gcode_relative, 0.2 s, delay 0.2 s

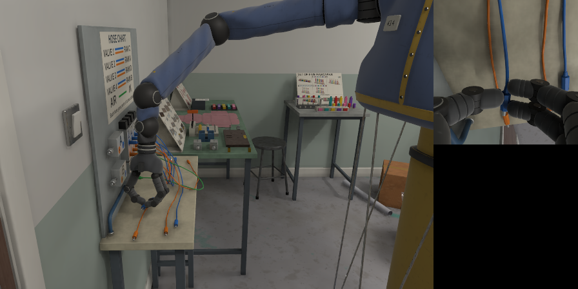R 863 -247 58, 7 16 -98, -90 44 0, 4, tips 0 -14 159, 15 11 160, -15 13 161. Base. Camera 870 772 606, -22 -92 -32, -97 23 1

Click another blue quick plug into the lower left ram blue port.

G91 G1 X-0.2 Y-9.0 Z9.6 A-0.3 B0.3 C-8.4 S0.0
M100 (thumb) 0.0 1.0 -0.9
M100 (middle) 0.0 -1.0 0.1
